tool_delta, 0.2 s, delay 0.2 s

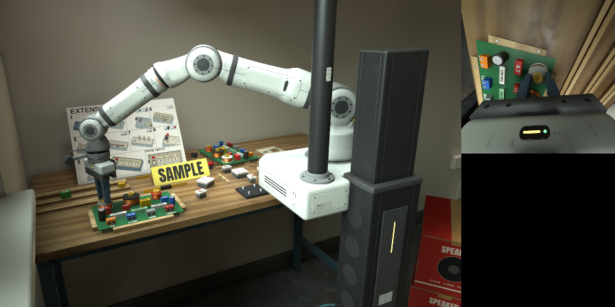R -404 492 1095, 1 100 0, -70 0 72, 28. Base. Camera 544, -1 31 95, 100 2 0

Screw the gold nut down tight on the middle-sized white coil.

R500500499500500395500 B500500500
